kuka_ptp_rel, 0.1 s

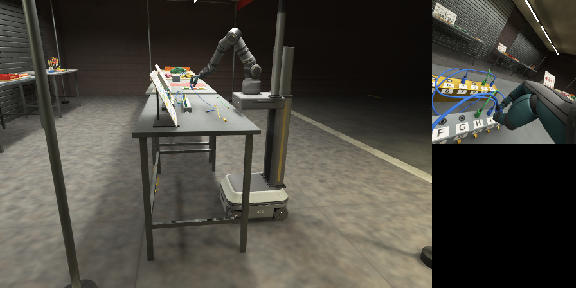R joints -19 29 -58 127 -41 -27 75, 465 -248 962, 36 1 -93, 65 -72 25, 2, tips 13 29 104, 13 49 105, 6 38 53. Torso joints 577. Base. Camera 621 1943 1203, -15 -94 -31, -99 15 2

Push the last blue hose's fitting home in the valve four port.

PTP_REL {A1 -1.76, A2 0.87, A3 1.38, A4 -1.83, A5 5.48, A6 1.60, A7 2.74}
GRIP(0.0)
